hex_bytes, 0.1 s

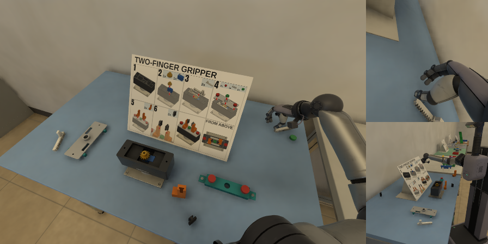R 359 489 420, -1 100 0, -33 0 95, 22, tips 12 22 105, 20 57 105, 5 57 105, -8 34 55. Base. Head -20 49. Camera 538, 0 75 66, 100 0 0

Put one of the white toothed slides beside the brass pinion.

7197D87E08057F6846BAA800800800800800800800800800800800800800800800800800
